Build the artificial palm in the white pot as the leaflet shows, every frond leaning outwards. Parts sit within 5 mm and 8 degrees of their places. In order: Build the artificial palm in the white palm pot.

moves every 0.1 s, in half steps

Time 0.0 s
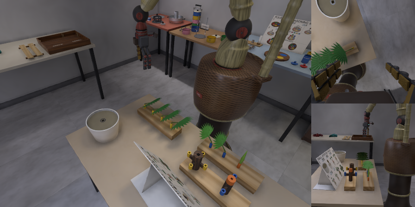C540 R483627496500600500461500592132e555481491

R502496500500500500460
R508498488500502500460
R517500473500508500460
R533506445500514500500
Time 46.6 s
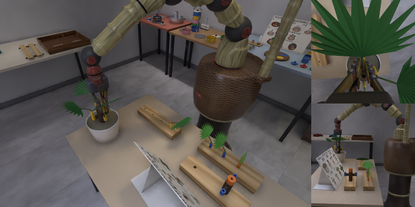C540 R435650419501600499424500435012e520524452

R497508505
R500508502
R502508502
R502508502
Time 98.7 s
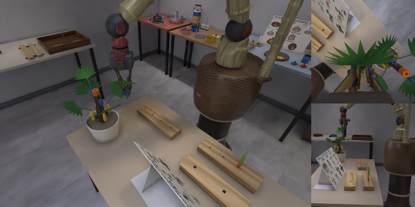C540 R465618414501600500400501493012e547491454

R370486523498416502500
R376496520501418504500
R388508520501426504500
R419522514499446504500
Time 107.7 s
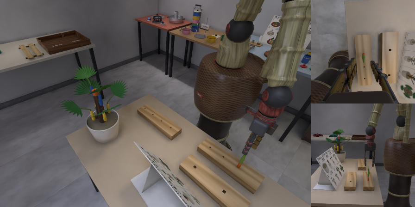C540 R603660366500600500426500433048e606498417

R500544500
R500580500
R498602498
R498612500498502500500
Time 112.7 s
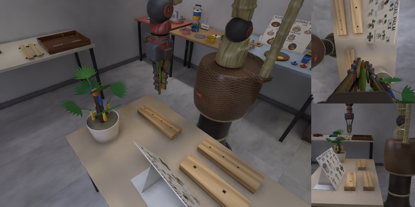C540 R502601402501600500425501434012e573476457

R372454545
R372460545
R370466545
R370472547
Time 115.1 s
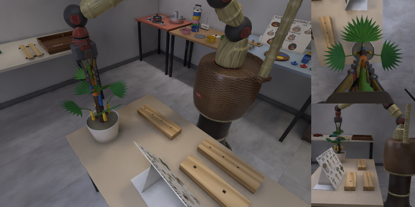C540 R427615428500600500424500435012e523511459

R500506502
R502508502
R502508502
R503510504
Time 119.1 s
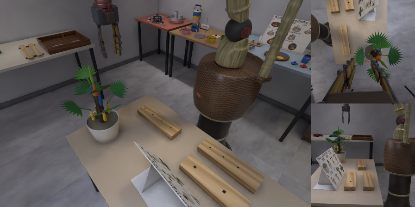C540 R453582437500600500424500436050e550482467

hold
hold
R505496503
hold
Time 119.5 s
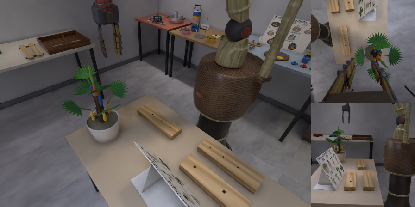C540 R453582437500600500424500436050e550482468

hold
hold
hold
hold
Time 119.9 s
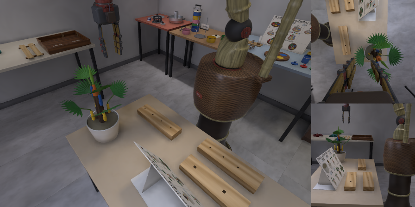C540 R453581437500600500424500436050e551482468

hold
hold
hold
hold
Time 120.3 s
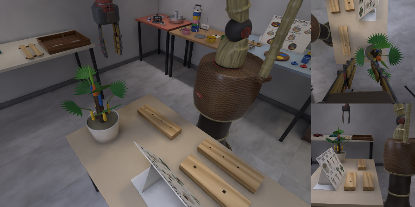C540 R453581437500600500424500436050e551482468

done
